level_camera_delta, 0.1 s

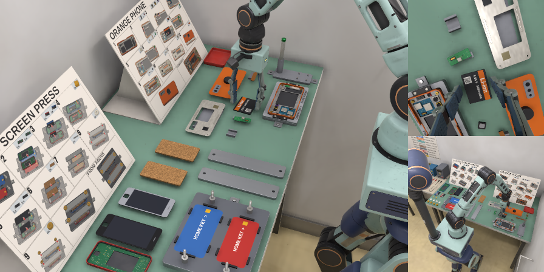R 144 903 1244, 0 100 0, -91 0 42, 66. Base. Camera 933, 1 64 76, 100 -2 0

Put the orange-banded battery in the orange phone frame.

R500507500500500500500
